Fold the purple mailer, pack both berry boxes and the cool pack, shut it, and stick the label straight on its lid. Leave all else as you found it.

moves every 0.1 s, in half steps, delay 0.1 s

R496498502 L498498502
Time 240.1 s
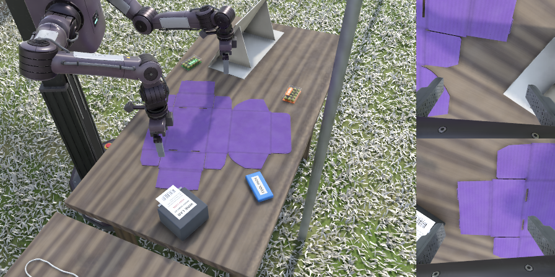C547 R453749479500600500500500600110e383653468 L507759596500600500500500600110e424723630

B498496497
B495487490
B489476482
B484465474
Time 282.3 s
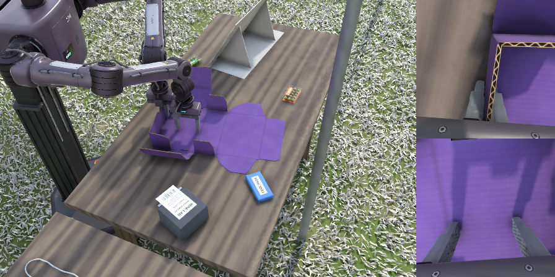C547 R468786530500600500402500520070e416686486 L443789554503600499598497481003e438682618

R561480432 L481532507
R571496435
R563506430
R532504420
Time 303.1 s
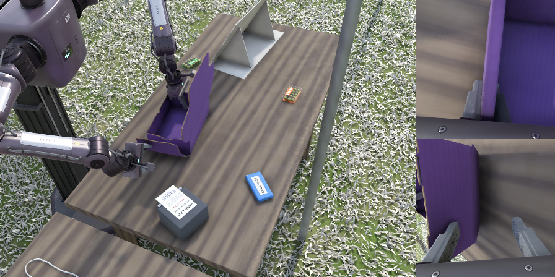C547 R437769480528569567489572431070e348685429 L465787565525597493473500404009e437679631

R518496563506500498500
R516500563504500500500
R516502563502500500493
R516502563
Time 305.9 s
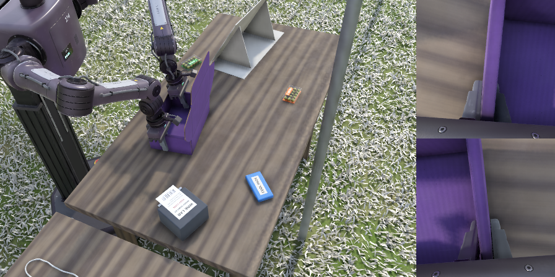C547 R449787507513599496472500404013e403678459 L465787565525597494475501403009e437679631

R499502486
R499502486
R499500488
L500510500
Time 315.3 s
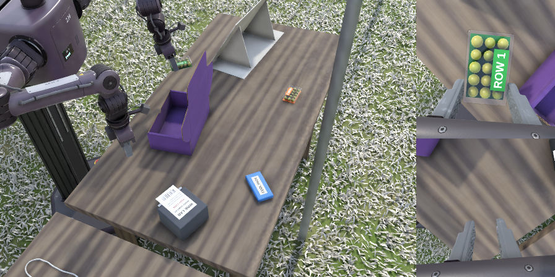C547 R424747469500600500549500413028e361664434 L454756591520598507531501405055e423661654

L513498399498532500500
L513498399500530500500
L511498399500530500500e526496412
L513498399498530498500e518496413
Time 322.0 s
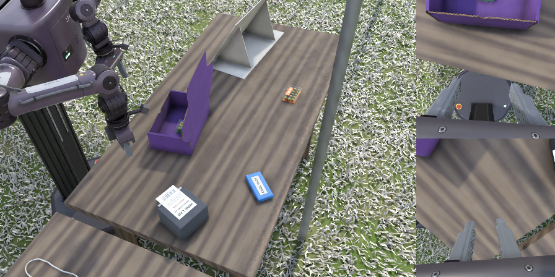C547 R424747468500600500549500413028e362664434 L409737544520598495473500404064e423638609

B526514487
B533519483
B539522480
B544524478
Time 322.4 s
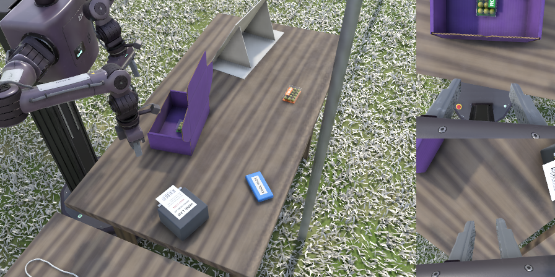C547 R434747469500600500545500411028e369664437 L423737545520598494469500405064e436639610

B547525477
B548525475
B548525475
B546525476
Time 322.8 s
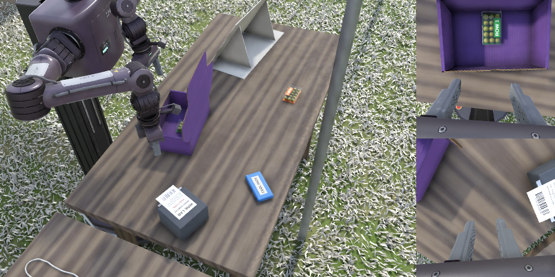C547 R450747469500600500538500407028e381664442 L444737546519598492462500408064e462638609

B543523478
B538520481
B531517485
B523513488
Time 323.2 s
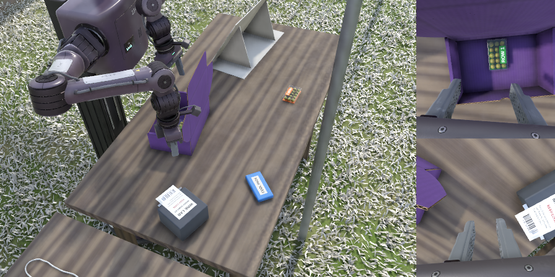C547 R464748468500600500532500405028e393664445 L463737545519598491456500410064e486638607

L494498502 B515509492
B507504496
hold
hold
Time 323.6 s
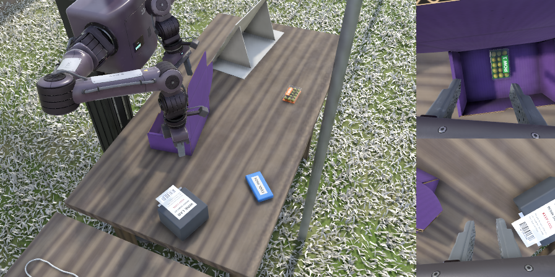C547 R468747468500600500530500405028e398664446 L469737545518598491454500411064e495638605

hold
hold
hold
hold
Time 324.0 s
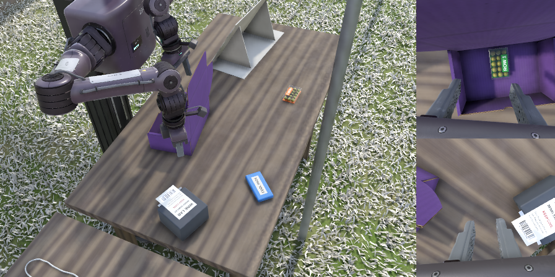C547 R467747467500600500530500405028e398664446 L468737544519598491454500411064e495638605

hold
hold
hold
R522490502500516500540 L515482541500486502514
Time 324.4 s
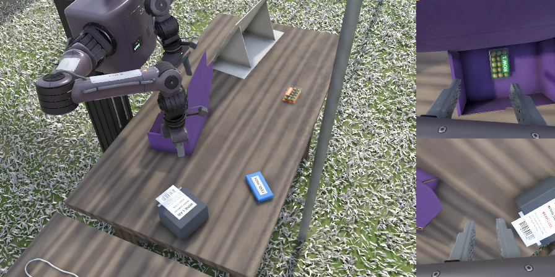C547 R467747467500600500530500405028e399664446 L468737544519598491454500411064e495638605

R548482499500530500540 L533466578498474504500
R558480502498534500540 L540460593498470504500e508494617
R556480504498536500540 L538460595500470504500e482482619
R552480500500536500540e551470522 L534460591500470504500e474488620
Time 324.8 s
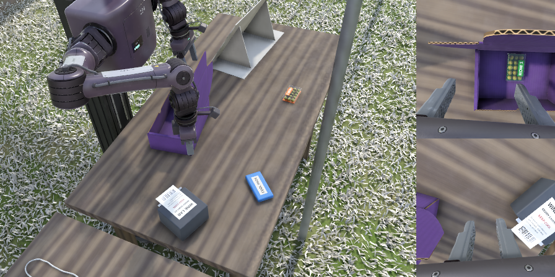C547 R478744467500600500509500400035e406661448 L476730560517598493472498404078e497638623

R548480495500534500540e550468526 L528460582500470504500e492524610
R544482495500530498500e543480521 L529466570500474504500e522566582
R538488499500524500500 L525476548500482504500e520556552
R534490498500520500500 L512490523502490502500e509522521
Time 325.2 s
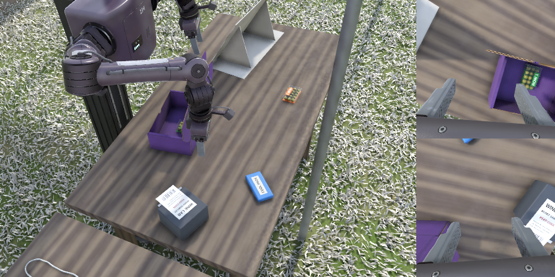C547 R488740466500600500484500401072e416655453 L482722577515599495492496400078e496643648

R520494499500514498500
L496498500
hold
hold
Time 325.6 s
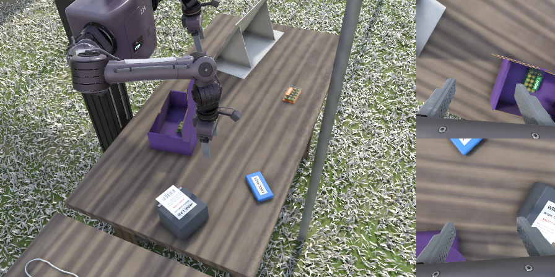C547 R492740466500600500476500403082e420655454 L483722578515599496495497400078e496646650

hold
R500498502
hold
hold
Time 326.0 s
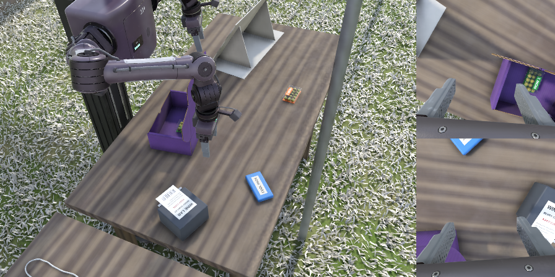C547 R492740466500600500476500403082e420655454 L484722578515599496495497400078e496646650

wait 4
R498498502
hold
hold
R518510501500516500500 L536516500498486502500e493498508
R540522501500532500500 L574532499498472504500e489492511
R550528499500536502500 L590540498498468504500e490486501
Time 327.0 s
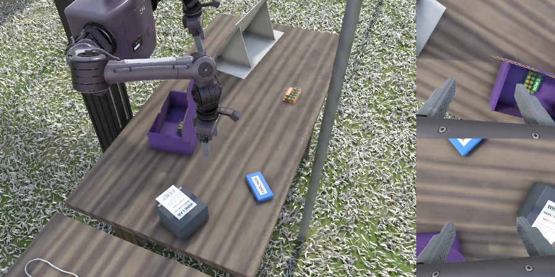C547 R494740466501600500471501404082e422655455 L486723578515599497499497400078e496645651

R548528499498534500500 L592540500498468504500e495486490
R544526499498534498500 L590538500498466504500e507500484
R542524499500536498500 L586536500498466502500e519516481
R542526497500536500500 L586538498498468502500e526522476
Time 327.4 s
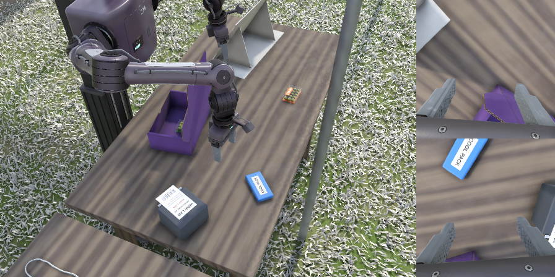C547 R505747465500600500446500416082e433659459 L507732577511599499524496403078e495644650

R544526497500534500500 L588540498498468504500e526524472
R546526499500534500500 L590540498498468504500
R546526499500536500500 L590538498498468502500
R544526497498536498500 L588538498498466502500
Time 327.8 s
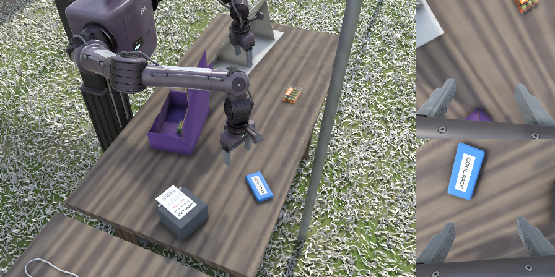C547 R514752464500600500427500431082e443664464 L524740577508600500545496411078e500649645

R542528497498534498500 L584538498498466504500
R538530499500532500500 L584538498498468504500
R532538500500530500500 L586538498498468504500
R520564499500518498500 L586538496498468504500
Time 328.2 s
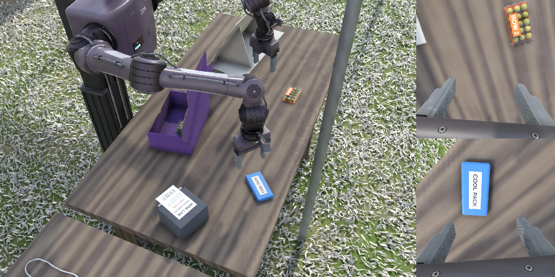C547 R526760463500600500410500456082e453672473 L547750576504600500568497427078e506656636

R510580501498506498500 L584538496498468502500
R500554500 L581542496498468502500
L570550497500470502500
L542568497500482502500
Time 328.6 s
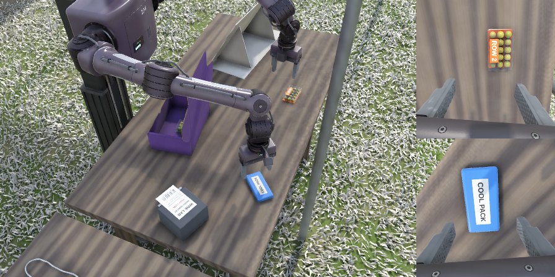C547 R530774463500600500407500464082e458682478 L567759575501600500585499447078e511666622

L516578499
R494498502 L502552502
hold
L496498502
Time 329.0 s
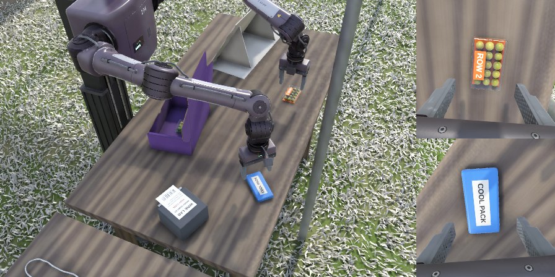C547 R529774463500600500407500464082e458681477 L573773575499600500588501453078e512678613

hold
hold
hold
hold
R492500501
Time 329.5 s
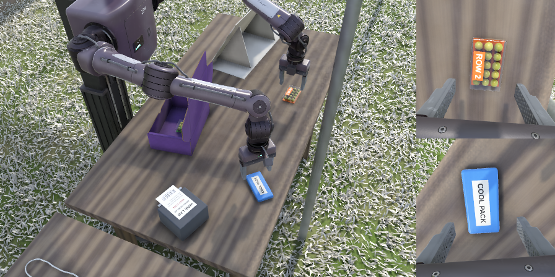C547 R529774463500600500407500464082e458681477 L574774575500600500588500453078e512678613

hold
hold
hold
R493522514500500500497 L491524491500498498497e499534484
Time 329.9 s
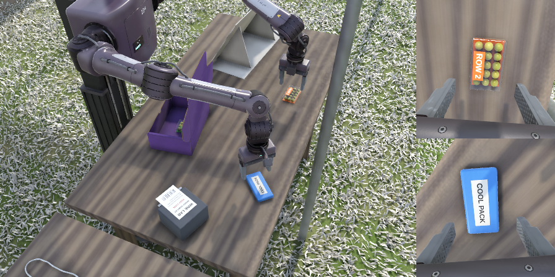C547 R529774463500600500407500464082e458681477 L573774575500600500588500453078e512678613

R492546524 L487550483500498498496e500556474
R495560520 L489562489
R497556512 L494556494
R496540506 L494540498
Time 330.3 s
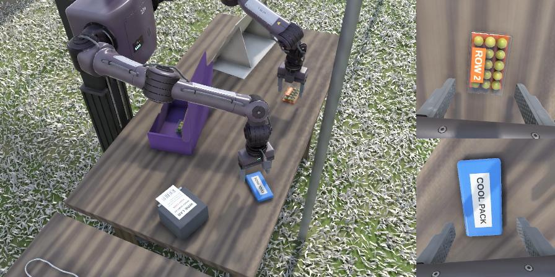C547 R529783466500600500407500464082e459686478 L572783572500600500589500454078e512686611

R494520502500500500497 L494520502500500500497
hold
R494500502500500498497 L496498504500500500497
hold
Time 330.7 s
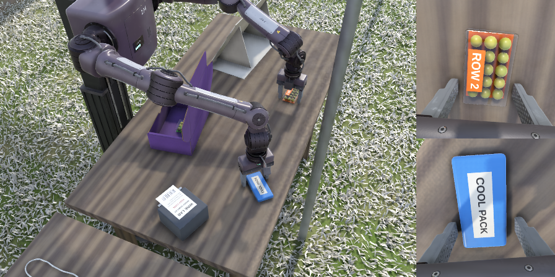C547 R529789467500600500407500464076e460690480 L572789572500600500589500454071e511690608

R496498502500500500497 L494498502500500500497
R496496502
R494498502500500500497 L496498504500500500497
hold
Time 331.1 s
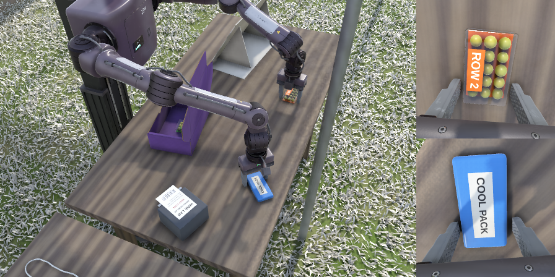C547 R529789467500600500407500464070e459690480 L572789572500600500589500454065e511690608

R494498502500500500497 L494498502500500498497
hold
R494498502500500500497 L496498504500500500497
hold
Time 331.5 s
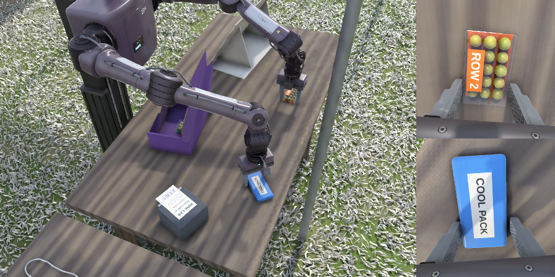C547 R529789467500600500407500464064e459690480 L572789572501600500589500454059e511690608

R494498502500500500497 L494498504500500500497
hold
R494498502500500500497
hold
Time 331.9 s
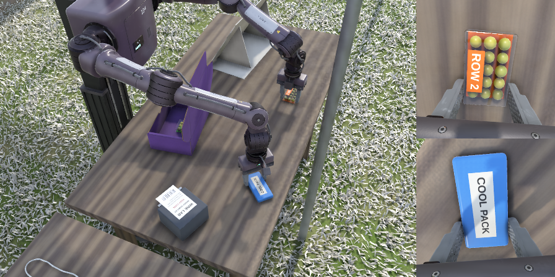C547 R529789467500600500407500464058e459690480 L572789572500600500589500454055e511690608

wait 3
L494498502
hold
R494496504 L492498501
hold
hold
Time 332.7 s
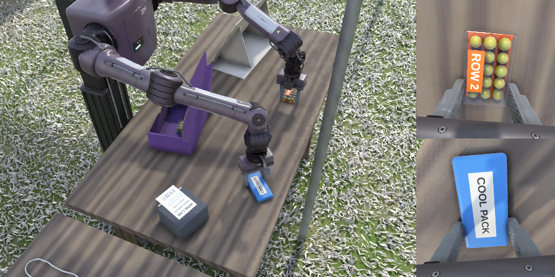C547 R529789467500600500407500463058e459690480 L572789572500600500589500454055e511690608

hold
R494482502 L494482504
R494464502 L494464504
R494434502 L496436504
R492412501 L494412502
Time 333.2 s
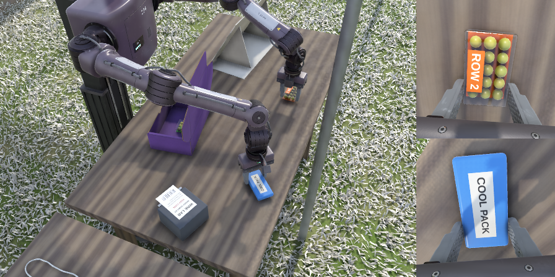C547 R529785467500600500407500463058e459688478 L572785572500600500589500454055e512687610

R492400499 L494402504
R486402497 L494404504
R467414486 L494404502
R446430472e457452459 L496404502
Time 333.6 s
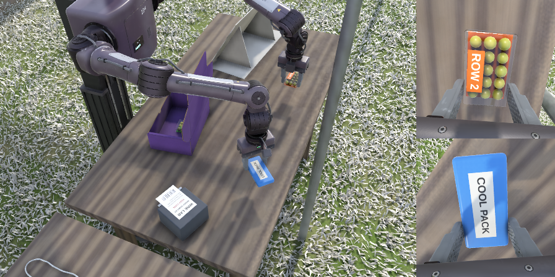C547 R528765466500600500407500464058e455676474 L572765572501600500589499454055e512676615

R429446461e443456452 L494404500e487448481
R419458456e437460454 L494402500e484444475
R417466456e433468457 L494402502e480446471
R423470461 L496404502e474446464
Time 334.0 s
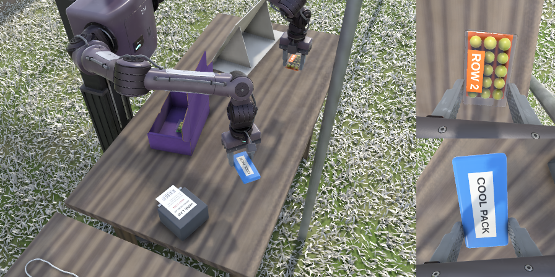C547 R514752458500600500407500464058e441665462 L572744572501600500589500454055e509663614

R452482477 L498406504e473454456
R486492493 L498412504e473462454
L498448504e482480467
L498484504
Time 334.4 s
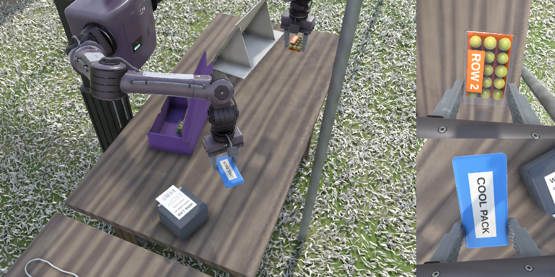C547 R503748452500600500407501464058e430662456 L571723571501600500589499454055e503651608

hold
hold
hold
hold
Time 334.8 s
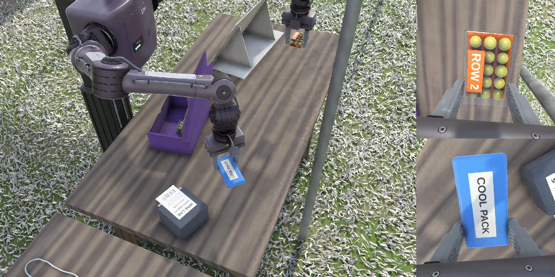C547 R504748453500600500407500463058e431662456 L572721571500600500589500454055e503649607

R498496502 L496502506
R500496502 L497504508
hold
hold
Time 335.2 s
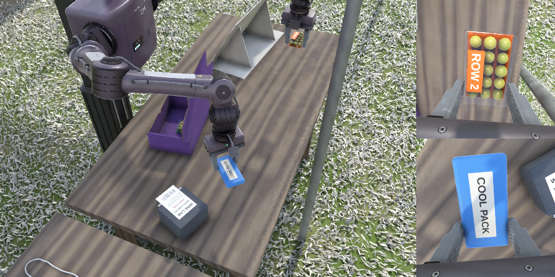C547 R504748452500600500407500464058e431662456 L572721572500600500589500454055e503649607

hold
hold
B497499501
R498498502 B489495503
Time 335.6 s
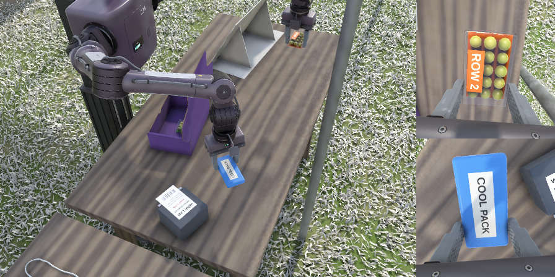C547 R504748453500600500407500464058e431662456 L572721572500600500589500454055e503649607

B478489507
B466483510
B457479512
B450476514
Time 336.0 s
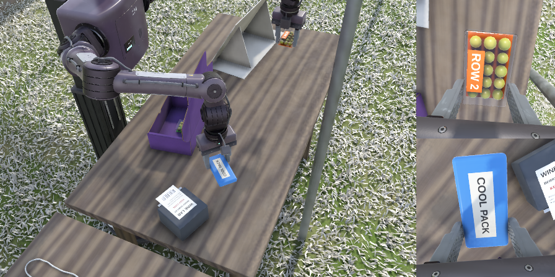C547 R495748454500600500408500461058e423661456 L560722575500600500590500456055e492649610

L490500501 B446474516
B445473516
B447474515
B451476514
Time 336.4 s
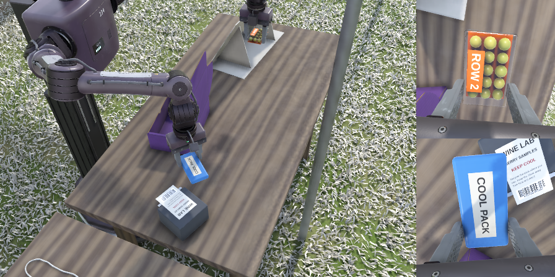C547 R473748457500600500410500457058e403662456 L532721581500600500592500460055e464649612

B458479513
L500500504 B466483510
B476488507
B488494504
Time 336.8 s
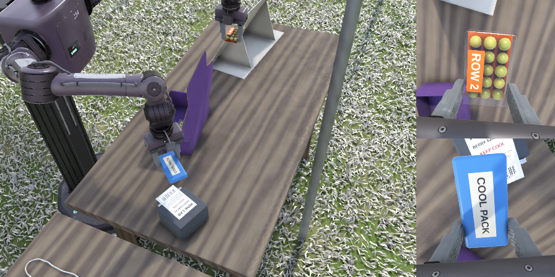C547 R457748458500600500411500454058e386662454 L512721584501600500593500464055e441650611

hold
hold
hold
hold
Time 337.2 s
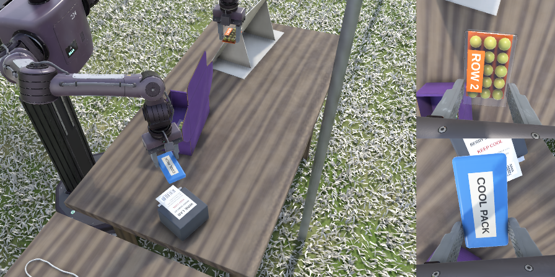C547 R457748458500600500412500453058e384662454 L511722584500600500593500464055e438650611

hold
hold
hold
hold
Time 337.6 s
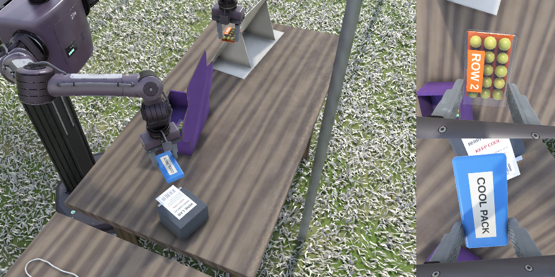C547 R456748458500600500412500453058e383662454 L510721584501600500593499464055e438649612

hold
hold
R471496540500486500500 L477510510500514500500
R444496578500470500500 L461522515500530500500
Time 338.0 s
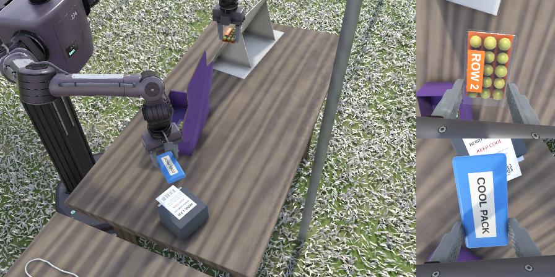C547 R456748459500600500412500452058e384662454 L510722584500600500593500463055e438649612

R435494594498464498500 L455526519500536500500
R439496594500464500500 L457526519500534500500
R453502593500466500500 L459528515498534500500
R467510594500464500500e523492518 L461530513500534500500
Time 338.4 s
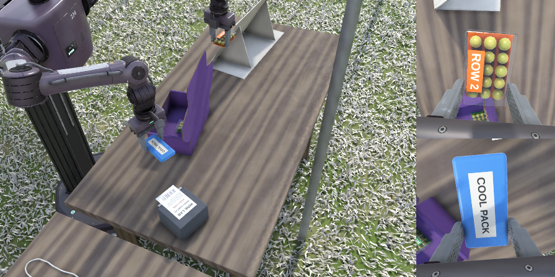C547 R443748479500600500428500430058e377660450 L501728588500600500580500440055e436646625

R491516600500464502500e546492533 L461530513500534500500
R513518601500464502500e565498549 L461528513500534500500
R523520602500464500500e570502557 L461528515500534500500
R527522600502466500500e568504563 L459526517500534500500e500514536
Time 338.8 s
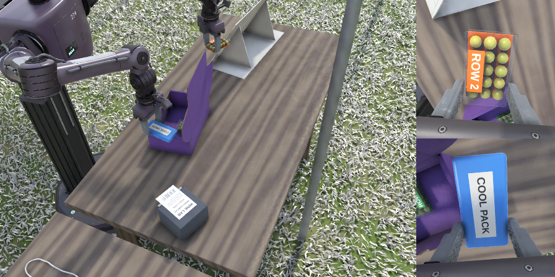C547 R443752501500600499451499413058e386659456 L493735591500600500561500421055e434646635

R524534590502468500500 L459526515500534500500e500520536
R519548575500472500500 L459528513500534502500e500520532
R511570545500482498500 L459526511500536500500e500520532
R505592514 L459526513500534500500
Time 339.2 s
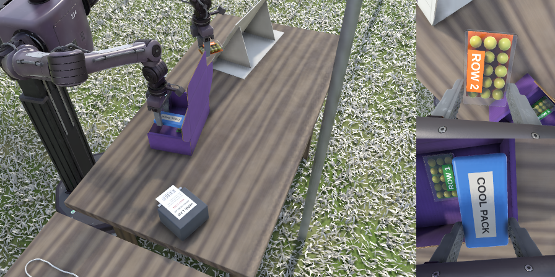C547 R448761520499600499472499404058e399662470 L484741594500600500537500407055e433649644

R498604498 L457526511500534500500
R496598494 L459526511500534500500e496518524
R496572494 L459526513500534500500e498526526
R496544496 L459526513500534500500e498520522
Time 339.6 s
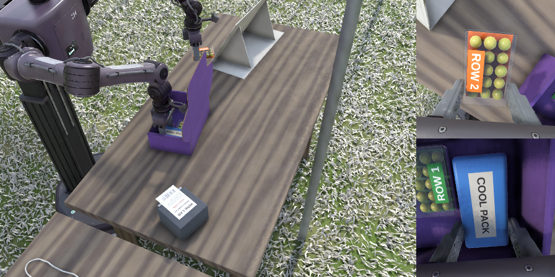C547 R449781520500600500473500404058e405674473 L477747597500600500514500401055e432652652

R496522498 L459526513500534500500e497514518
R496510498 L459528513500534500500e497520520
L459526511500534500500e498526522
L463524511500532500500e499522516
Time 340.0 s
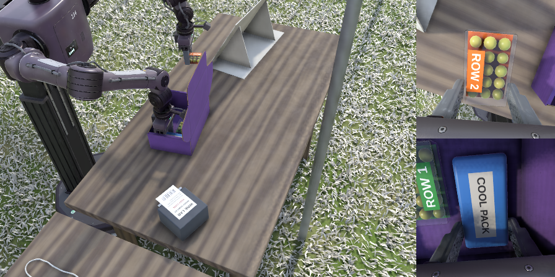C547 R448788520500600500473500404058e406678474 L467754600500600500484500401055e430656658

L477514508500520500500
hold
L496498498
hold
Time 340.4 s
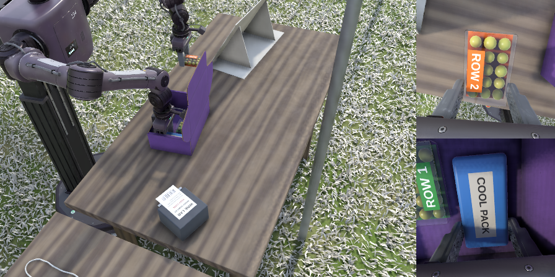C547 R448788520500600500473500404058e406678474 L464757602500600499472500404055e429659662

R498500498500500500509
R498500500
R498500504
hold
hold
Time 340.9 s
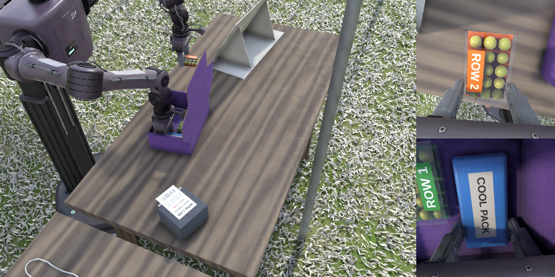C547 R449788520500600500473500404058e406678474 L463757602500600500472500404055e429659662

hold
hold
R498498498
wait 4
R498500498
R498500496
hold
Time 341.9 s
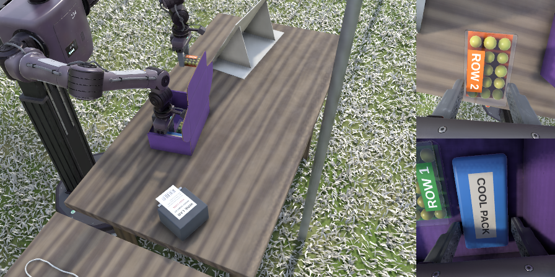C547 R449788520500600500473500404067e406678475 L463757602500600500472500404055e429659662

hold
R498498500
R498490500 L496498494
R498454500 L493498459
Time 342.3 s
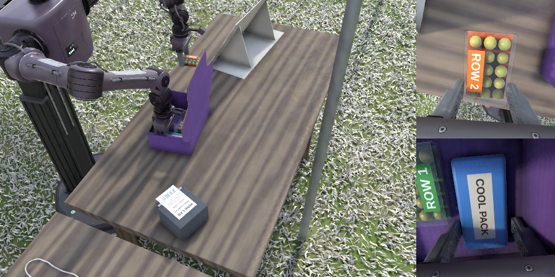C547 R449788520500600500473500404067e406678474 L463757601500600500473500404055e429659662

R498416498 L487498423
R496398496e484442493 L484498407
R493400491e479442488 L485498405
R484414477500490500500e471454478 L484498407
